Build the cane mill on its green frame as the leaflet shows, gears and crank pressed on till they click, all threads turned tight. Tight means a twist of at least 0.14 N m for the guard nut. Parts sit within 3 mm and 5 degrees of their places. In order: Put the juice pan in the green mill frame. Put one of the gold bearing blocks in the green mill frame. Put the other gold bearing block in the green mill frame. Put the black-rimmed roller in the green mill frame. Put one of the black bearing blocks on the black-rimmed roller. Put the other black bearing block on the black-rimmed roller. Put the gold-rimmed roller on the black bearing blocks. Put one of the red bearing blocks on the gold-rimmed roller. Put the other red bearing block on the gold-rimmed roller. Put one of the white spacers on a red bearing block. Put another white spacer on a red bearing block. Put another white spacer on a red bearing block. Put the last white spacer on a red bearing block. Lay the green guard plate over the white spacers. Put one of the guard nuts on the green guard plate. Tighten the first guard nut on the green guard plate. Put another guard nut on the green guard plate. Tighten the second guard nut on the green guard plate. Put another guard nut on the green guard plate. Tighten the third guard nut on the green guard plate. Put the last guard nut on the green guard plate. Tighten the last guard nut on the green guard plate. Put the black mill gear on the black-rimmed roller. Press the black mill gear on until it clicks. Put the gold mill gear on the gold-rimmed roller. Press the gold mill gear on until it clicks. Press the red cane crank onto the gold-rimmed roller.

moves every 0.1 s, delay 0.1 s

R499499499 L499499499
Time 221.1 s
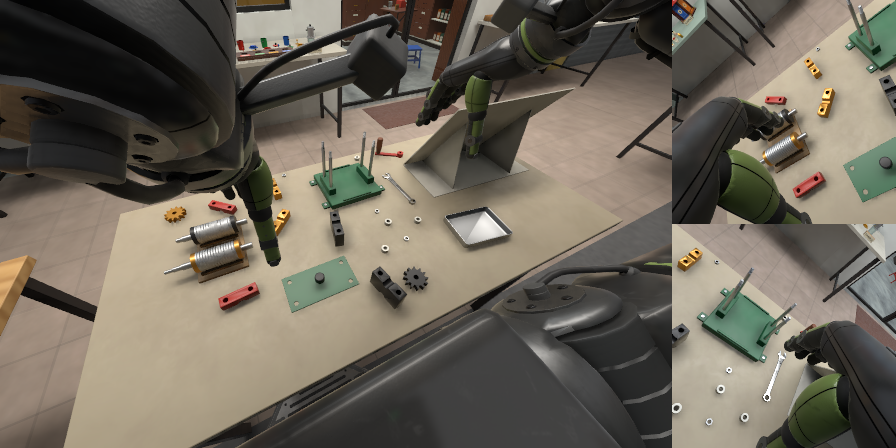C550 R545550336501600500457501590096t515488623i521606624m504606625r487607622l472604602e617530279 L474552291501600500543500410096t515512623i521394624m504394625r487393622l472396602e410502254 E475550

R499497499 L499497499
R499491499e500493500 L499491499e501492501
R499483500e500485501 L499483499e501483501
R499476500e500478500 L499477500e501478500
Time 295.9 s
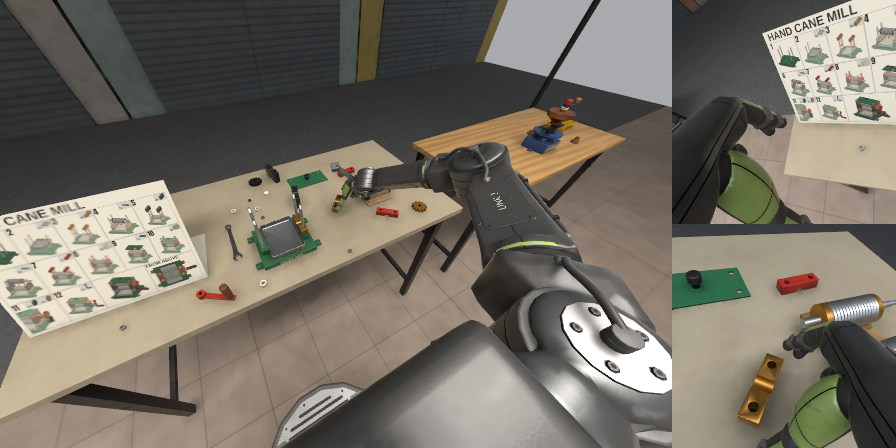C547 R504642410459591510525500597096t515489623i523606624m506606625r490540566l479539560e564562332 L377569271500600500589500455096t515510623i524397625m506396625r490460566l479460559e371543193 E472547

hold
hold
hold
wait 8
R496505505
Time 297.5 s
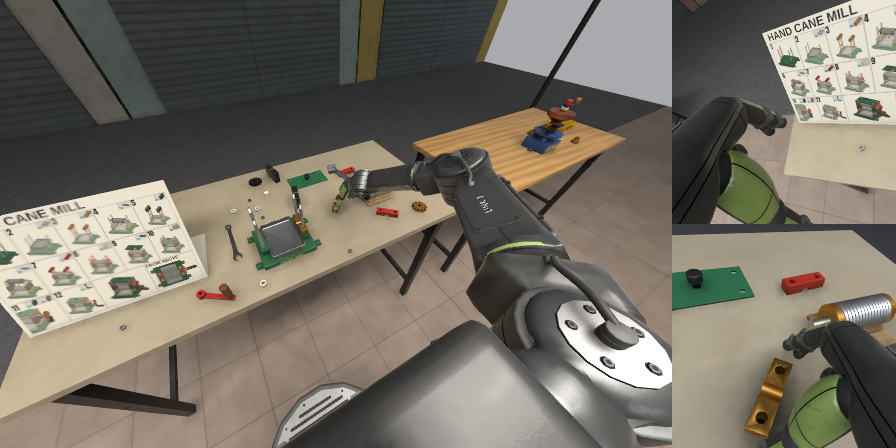C547 R501647414459591511526500597096t515489623i523606624m506606625r490540566l479539560e558566333 L377569271500600500589500455096t515510623i524397625m506396625r490460566l479460559e371543192 E472547

R500508500
R501503499
hold
R500499499
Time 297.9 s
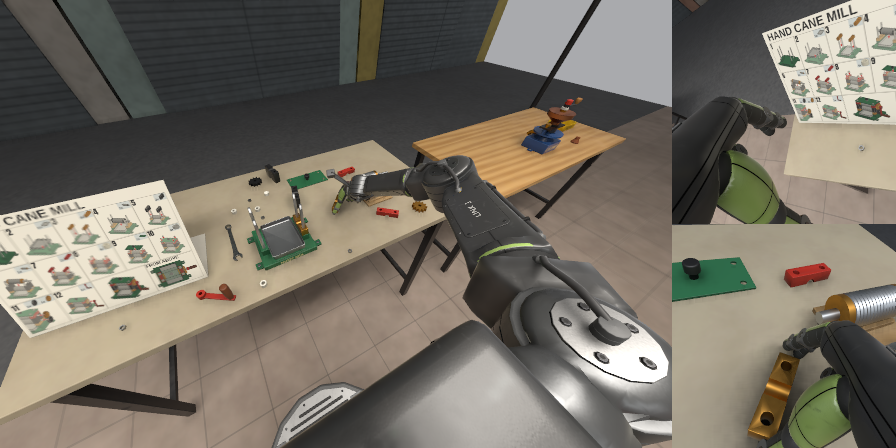C547 R501651415459591511527500596096t515489623i523606624m506606625r490540566l479539560e554569333 L377569271500600500589500455096t515510623i524397625m506396625r490460566l479460559e371543192 E472547

hold
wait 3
Rt500510501i500493501m500495500
Ri500492501
Rt500508501i501493501m500495500
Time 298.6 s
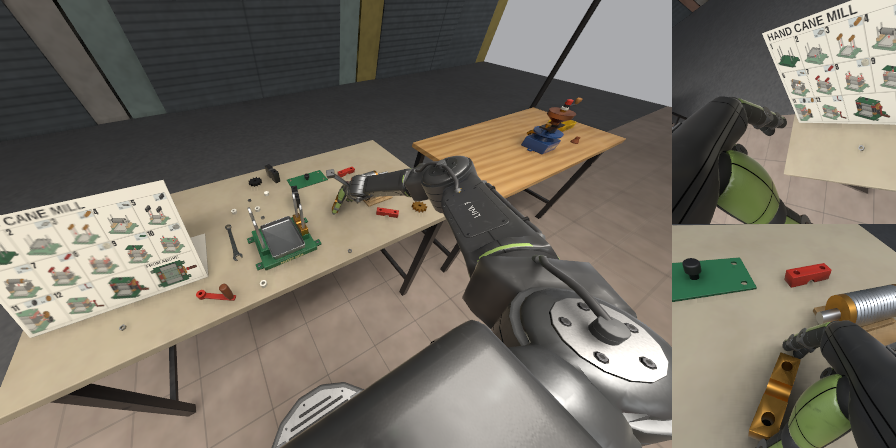C547 R501651415459591511527500596096t515491624i523603625m506604625r490540566l479539560e554569333 L377569271500600500589500455096t515510623i524397625m506396625r490460566l479460559e371543192 E472547

Rt500507500i501495500m500495500
Rt500502500i500495500m500495500
Rt500501500i500496500m500495500
Ri500501500m500495500
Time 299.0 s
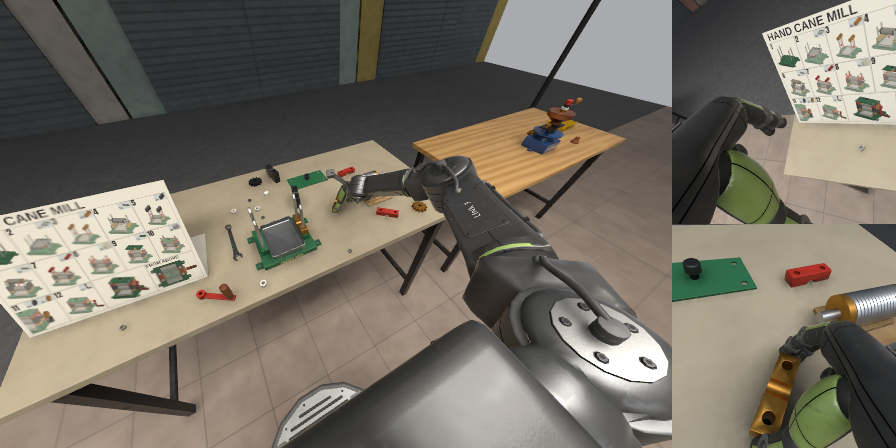C547 R501651415460591511527500596082t515499624i524595625m506597625r490540566l479539560e554569333 L377569271500600500589500455096t515510623i524397625m506396625r490460566l479460559e371543192 E472547

Rm500495500
Rt500512501i499495501l500500499
Rt501532499i499484501m500488499r500501498l500500497
Rt503549493i498476500m500478498r500500497l501500497
Rt503553490i498473499m500475496r500500497
R501498499m500474496r500500497l501501497
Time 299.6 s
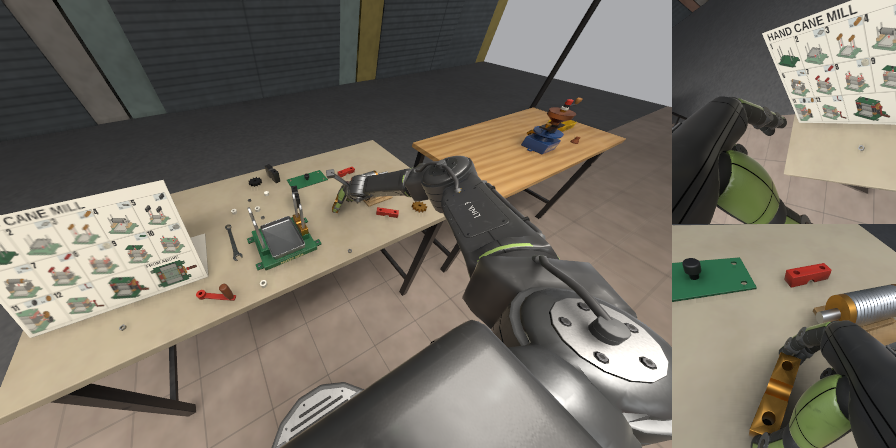C547 R501651415459591511527500596078t515501624i524594626m506594625r490540564l479539558e554569333 L377569271500600500589500455096t515510623i524397625m506396625r490460566l479460559e371543192 E472547

R501494499i499473499r500500497
R501489499r500500497l500500498
R500483499t504551489r500500497l500500498
R500480499
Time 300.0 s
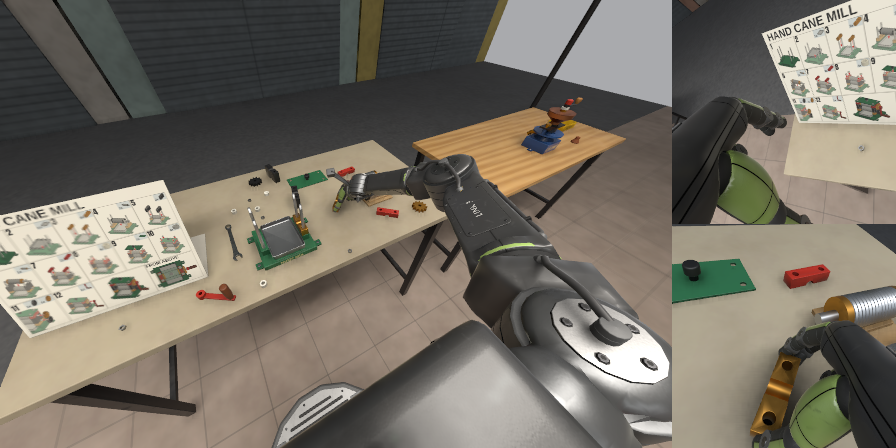C547 R501650415460591511527500596077t514502625i524594626m506594625r490540561l479540555e555568333 L377569271500600500589500455096t515510623i524397625m506396625r490460566l479460559e371543192 E472547

R501481499t505551489r500501497l500501498
R500485499
R500492498
R501496499r500501499l500501499
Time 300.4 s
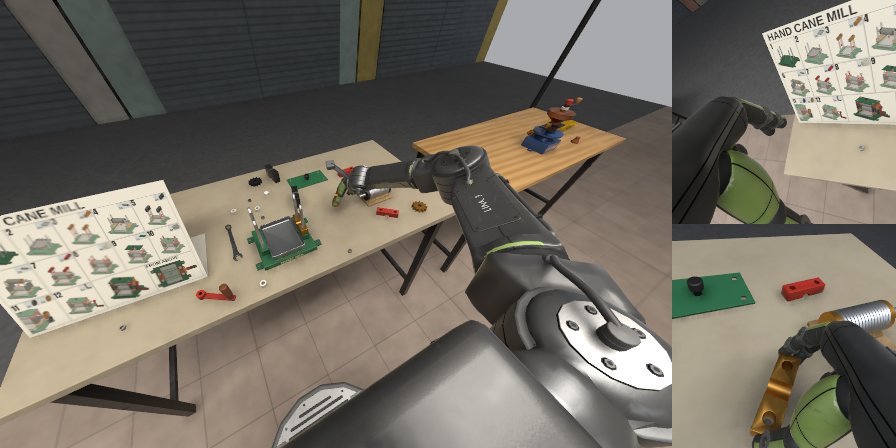C547 R501643415460591511526500596077t514502624i524594626m507594625r490541558l478540552e557564333 L378569271500600500589500455096t515510623i524397625m506396625r490460566l479460559e371543192 E472547

hold
hold
Rt505551489r499501499
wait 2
R500498498
hold
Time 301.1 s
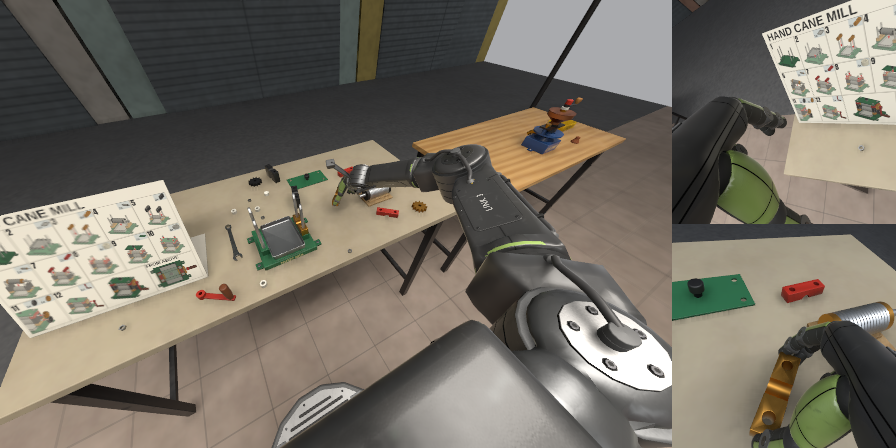C547 R501643415459591511526500596077t515502624i524594626m507594625r489542556l478542551e558564333 L378569271500600500589500455096t515510623i524397625m506396625r490460566l479460559e371543192 E472547

hold
hold
R494482492500498500500e502486501
R486465486500495500500
R479450481501492501500
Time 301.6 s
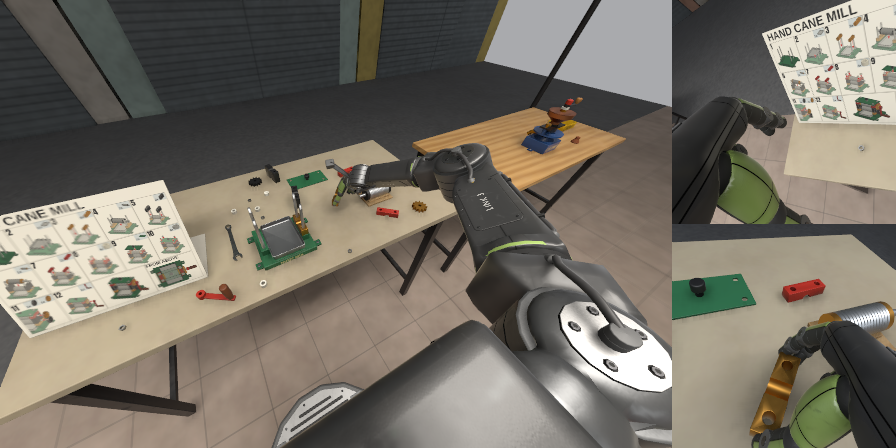C547 R500641413459591510525500597077t515502624i524594626m507594625r489542556l478542551e558562333 L377569271500600500589500455096t515510623i524397625m506396625r490460566l479460559e371543192 E472547

R476445477500491501500t506551489i498472499m499474496r500501499
R474441476500490500500
R472444475500489500500
R467454472500488501500
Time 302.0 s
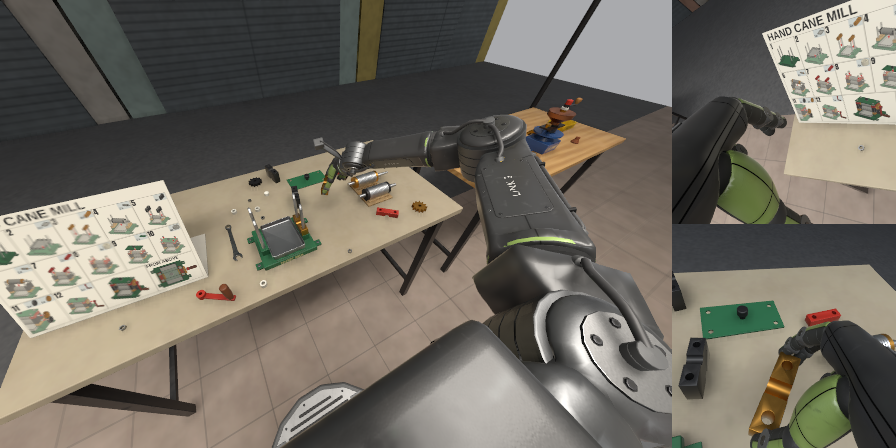C547 R489618405458591506513500599077t516502625i524594626m506594625r490543556l478542551e564549332 L378569271500600500589500455096t515510623i524397625m506396625r490460566l479460559e371543192 E472547

R463467467499486501500
R457482462499484501500e487489501
R452492459500482501500e480493503
R450499456500481501500e476498504
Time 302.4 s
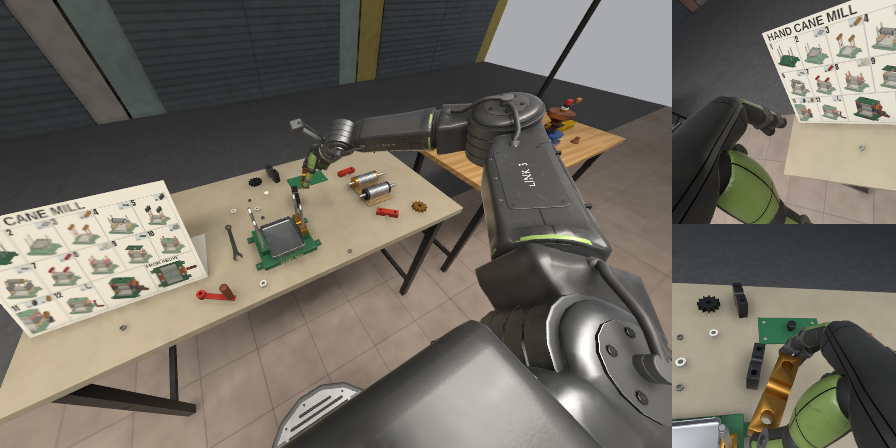C547 R473604390457590496492501600077t517502625i524594626m506594625r490543556l478542551e562542332 L377569271500600500589500455096t515510623i524397625m506396625r490460566l479460559e371543192 E472547

R451500456499482501500t503551489
R453503458499483501500
R457503462500484501500
R467504470500487501500
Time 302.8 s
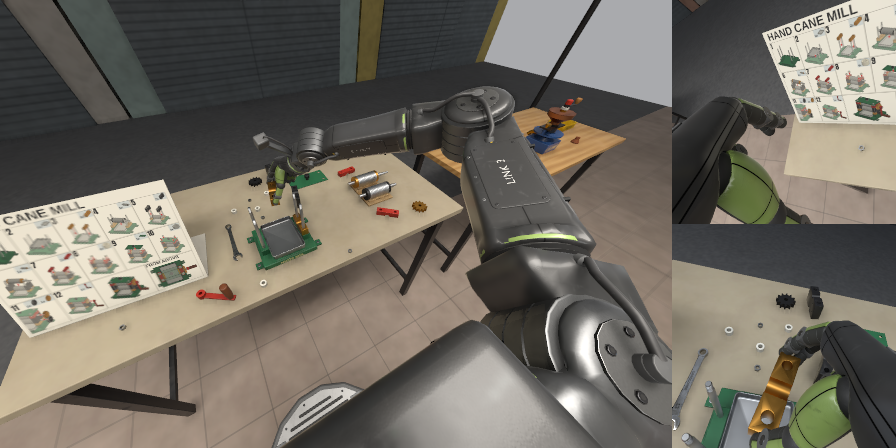C547 R451605371459590484465501594077t517502625i524594626m506594625r490543556l478542551e551541333 L378569271500600500589500455096t515510623i524397625m506396625r490460566l479460559e371543192 E472547

R479501480499492501500
R491500490499496501500
Rt502551489
hold
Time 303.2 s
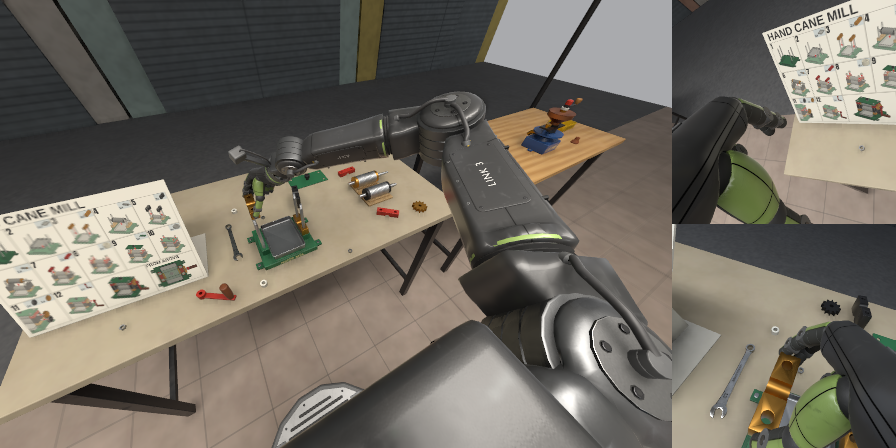C547 R440606362461589477452502588077t517502625i524594626m506594625r490543556l478542551e544543334 L378569271500600500589500455096t515510623i524397625m506396625r490460566l479460559e371543193 E472547

hold
hold
hold
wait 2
R503498500
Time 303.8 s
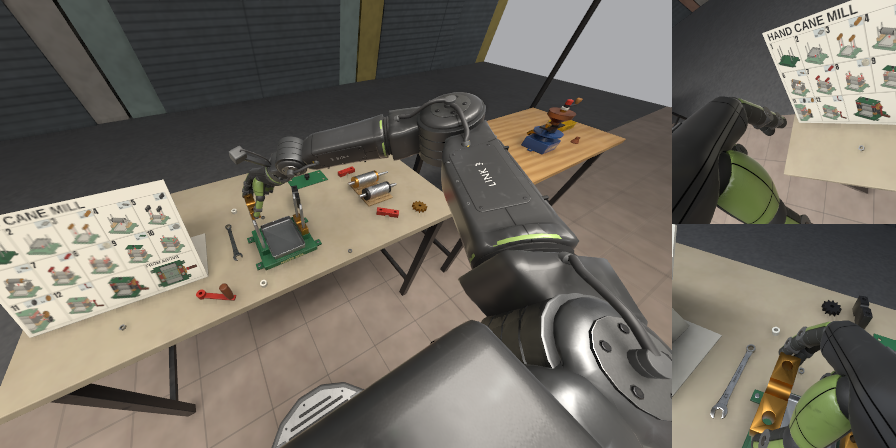C547 R440606362461589477452502588077t515502624i524594626m506594625r490543556l478542551e544543334 L378569271500600500589500455096t515510623i524397625m506396625r490460566l479460559e371543192 E472547

hold
hold
hold
R499500497501500499500
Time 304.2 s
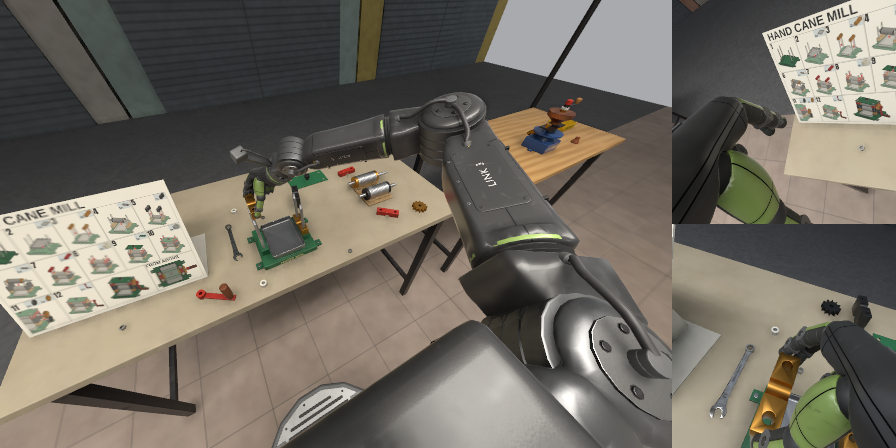C547 R441606362461589477452502588077t515502624i524594626m506594625r490543556l478542551e544543334 L378569271500600500589500455096t515510623i524397625m506396625r490460566l479460559e371543192 E472547

R496502495501501498500
R496504495501501498500
R498505497
R500505498500500499500e494501500
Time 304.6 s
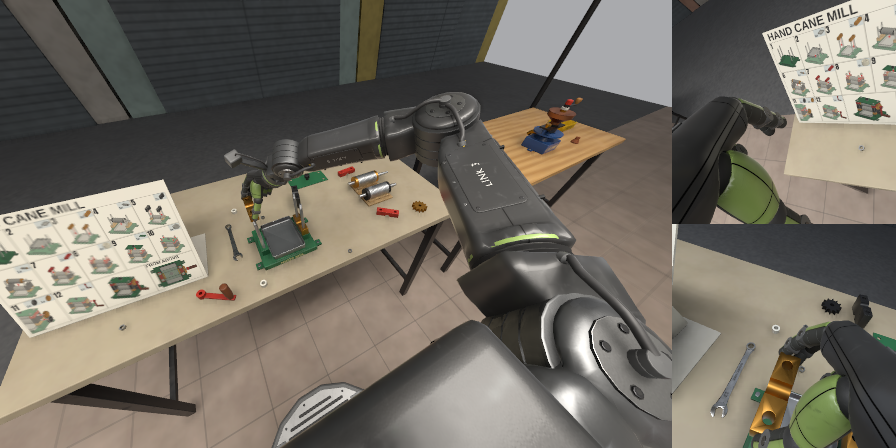C547 R439608361463590479453502588077t515502624i524594626m506594625r490543556l478542551e542543334 L378569271500600500589500455096t515510623i524397625m506396625r490460566l479460559e371543192 E472547

R502505499e496500500
R502503500e498501500
R502502499
hold
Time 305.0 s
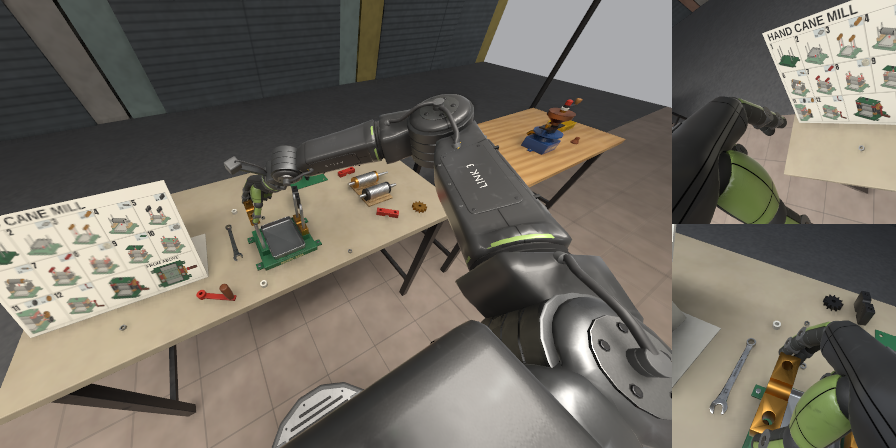C547 R439611361464591479453502588077t515502624i524594626m506594625r490543556l478542551e540544334 L378569271500600500589500455096t515510623i524397625m506396625r490460566l479460559e371543192 E472547

R502499499
hold
hold
R501502500501500501500
R501507499502500501500
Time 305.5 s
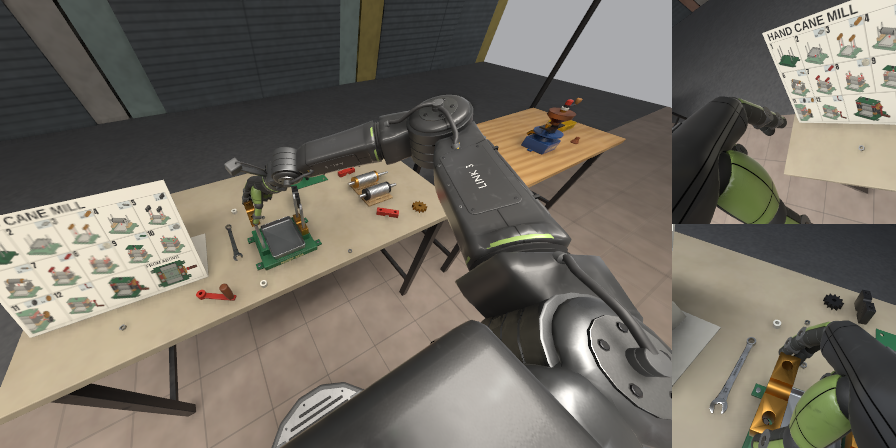C547 R439612361464591479453502588077t515502624i524594626m506594625r490543556l478542551e540544334 L378569271500600500589500455096t515510623i524397625m506396625r490460566l479460559e371543192 E472547

R502515499502499501500
R502522500
R502530500
R502533500
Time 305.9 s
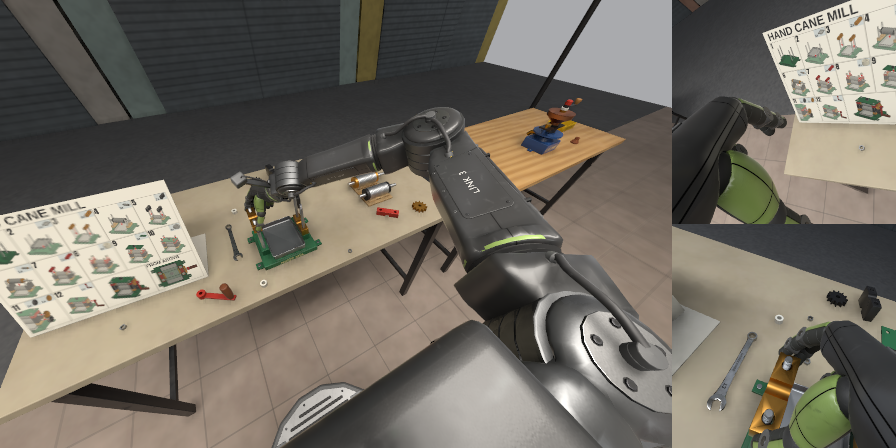C547 R439620361463591480452500588077t515502624i524594626m506594625r490543556l478542551e540549335 L378569271500600500589500455096t515510623i524397625m506396625r490460566l479460559e371543193 E472547

R502534499
R502532499e494521499
R502527499e492519499
R503521499e494516499
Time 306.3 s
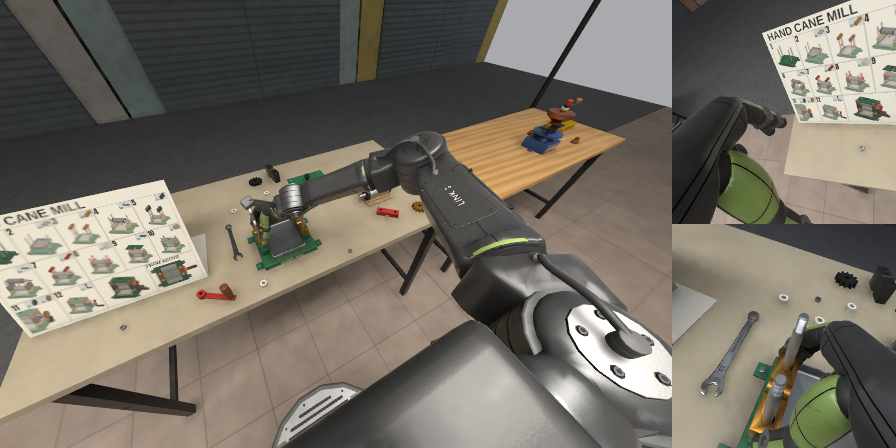C547 R439636361463591480452500588077t516502624i524594626m506594625r490543556l478542551e537559334 L378569271500600500589500455096t515510623i524397625m506396625r490460566l479460559e371543193 E472547

R502512499e496509499
R502506499t502539495i499479500m500480498
R502502500t500514501i500493501m500493500
Rt499499500i500501500m500501500
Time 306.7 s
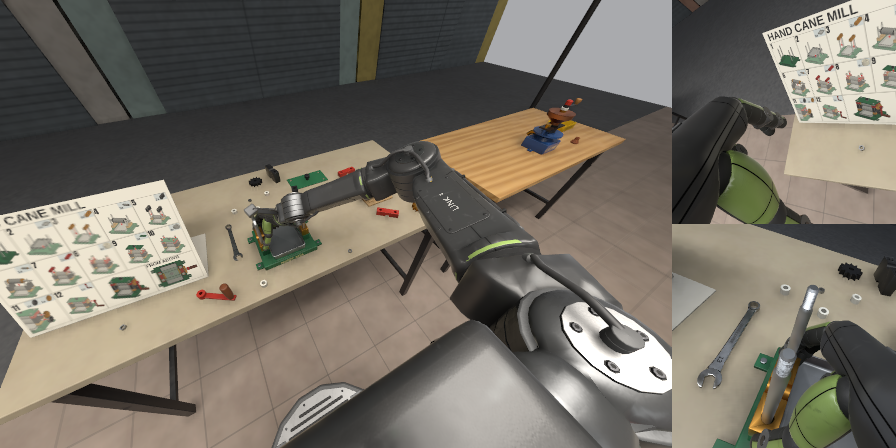C547 R439640361462591481453499588078t517502624i524594626m506594625r490543556l478542551e536563334 L378569271500600500589500455096t515510623i524397625m506396625r490460566l479460559e371543193 E472547

Rt499497500i500503500m500503500
Rt499496500i500505500m500505500
Rt499487498i500510499m500512500r500498504l500499502
Rt499490499m500509500r500499504l501498505
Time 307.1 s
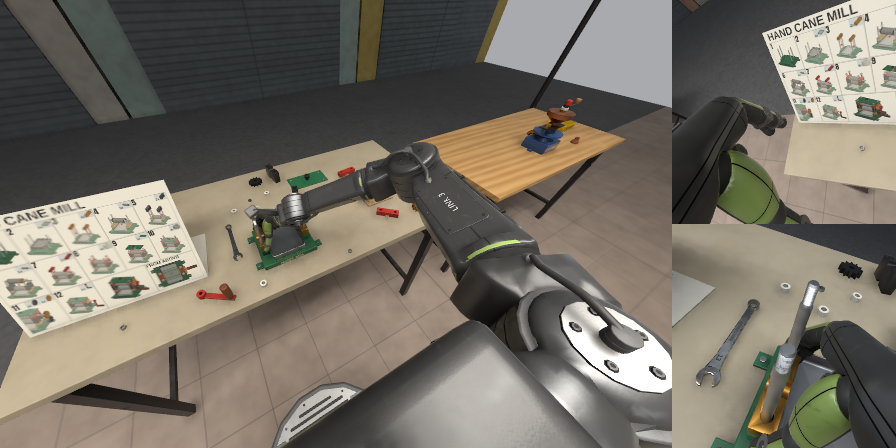C547 R439641361463591481453499588088t516496624i524600626m506599625r490543556l478541551e536563334 L378569271500600500589500455096t515510623i524397625m506396625r490460566l479460559e371543193 E472547

Rt500495499i499502500m500503500r500498507l500499504
hold
Rr500500503l500500502
Rt500501500r500500502
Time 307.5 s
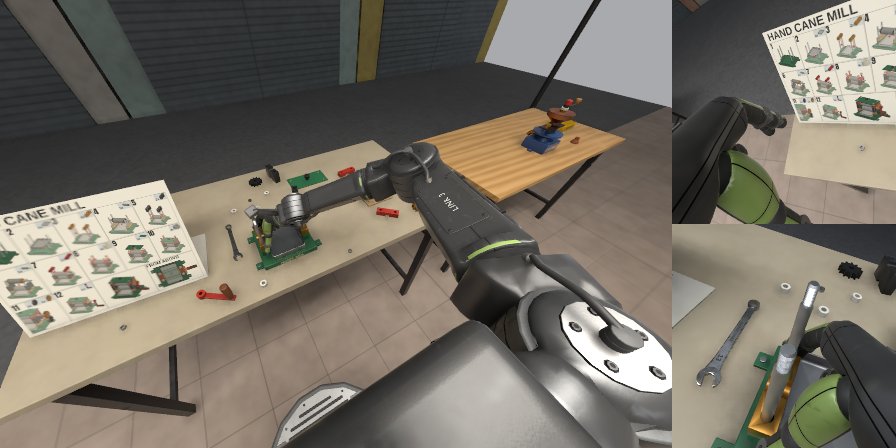C547 R439641361463591481453499588096t516489623i523604625m506605625r490541563l478540556e536563334 L378569271500600500589500455096t515510623i524397625m506396625r490460566l479460559e371543193 E472547

Rr500500502l501500502
Rr500500502
Rr500500502l501500502
hold
R502497499
R506487501l500499501
R510474504501500500500
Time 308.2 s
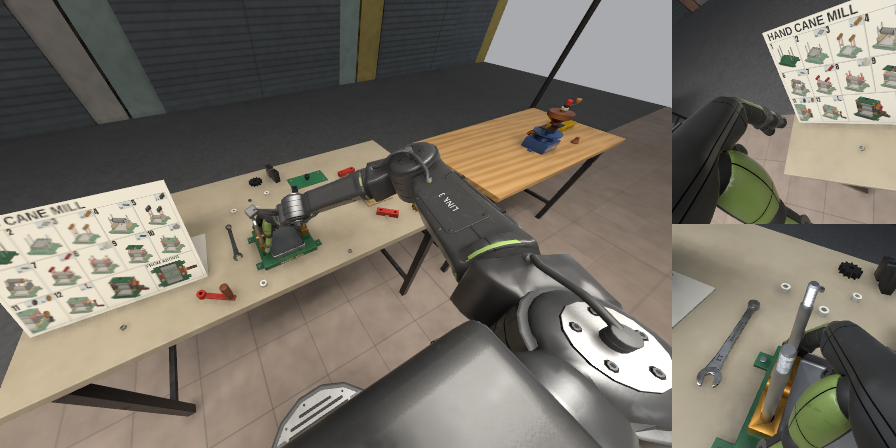C547 R439641361463591481453499588096t516489623i523604625m506604625r490541566l479540559e536563334 L378569271500600500589500455096t515510623i524397625m506396625r490460566l479460559e371543193 E472547

R514458506501500499500
R516446508501500498500
R518441509501500497500i500501500
R521442509502500496500t499509501i500495500m500495500
